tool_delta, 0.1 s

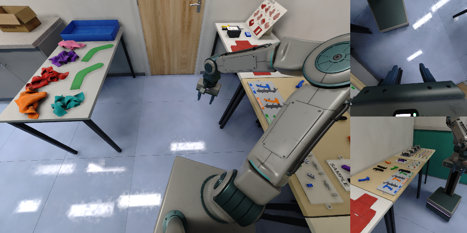R 168 558 480, 1 100 -1, -89 1 45, 58. Base. Camera 1563, 0 83 55, 100 0 0

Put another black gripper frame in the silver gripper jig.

R500500500500500500500 B541500512
